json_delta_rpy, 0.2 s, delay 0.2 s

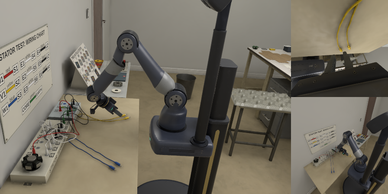R 357 -121 56, -59 -40 -70, 56 -83 0, 25. Base. Camera 274 1225 794, -4 -91 -42, -100 2 7

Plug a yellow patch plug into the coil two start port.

{"arm": {"position": {"x": -17.1, "y": -11.9, "z": -13.7}, "rotation": {"roll": 0.0, "pitch": 0.0, "yaw": 0.6}}}
